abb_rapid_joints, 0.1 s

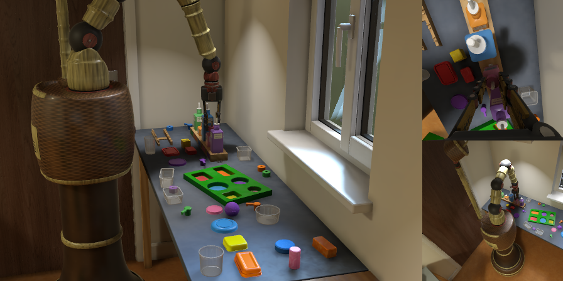R joints -7 35 33 92 0 20 114, 568 65 902, 0 0 -100, 95 -30 0, 31. Torso joints 394. Camera -247 -2188 1633, 32 89 -32, 94 -34 0
MoveAbsJ [-6.8,35.1,32.6,91.8,-0.2,20.1,114.3], vmax, fine, tool0;
g_MoveTo 31.5;
Set_torso [393.8];

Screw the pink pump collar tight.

MoveAbsJ [-6.8,35.1,32.6,91.5,-0.4,20.4,125.0], vmax, fine, tool0;
g_MoveTo 24.5;
